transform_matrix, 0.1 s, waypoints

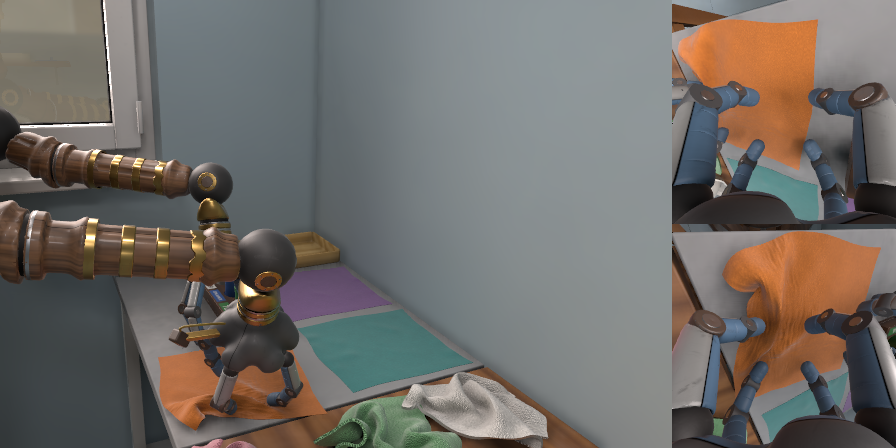R 388 -317 812, 14 40 -91, 88 38 30, 76, tips 0 -47 178, 49 0 178, 0 49 179, -48 1 179. L 432 -168 820, -12 -35 -93, -44 86 -26, 91, tips 0 56 179, 55 0 179, 0 -55 179, -55 0 179. Base. Camera -47 -1023 1341, 63 72 -30, 76 -65 3
right matrix: -0.461 0.877 0.135 0.388 0.837 0.379 0.395 -0.317 0.296 0.295 -0.909 0.812; gripper: 0.076; thumb: 0.000 -0.047 0.178; index: 0.049 0.000 0.178; middle: 0.000 0.049 0.179; ring: -0.048 0.001 0.179
left matrix: -0.891 -0.438 -0.122 0.432 -0.375 0.860 -0.347 -0.168 0.257 -0.263 -0.930 0.820; gripper: 0.091; thumb: 0.000 0.056 0.179; index: 0.055 0.000 0.179; middle: 0.000 -0.055 0.179; ring: -0.055 0.000 0.179
base: 0.000 0.000 0.000

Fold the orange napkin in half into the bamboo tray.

right matrix: -0.463 0.875 0.137 0.384 0.831 0.376 0.409 -0.327 0.306 0.304 -0.902 0.809; gripper: 0.086; thumb: 0.000 -0.056 0.180; middle: 0.000 0.049 0.178; ring: -0.050 0.000 0.179
left matrix: -0.893 -0.431 -0.127 0.427 -0.370 0.866 -0.337 -0.173 0.255 -0.254 -0.933 0.820; gripper: 0.097; thumb: 0.000 0.058 0.179; index: 0.059 0.000 0.179; middle: 0.000 -0.059 0.179; ring: -0.059 0.000 0.179
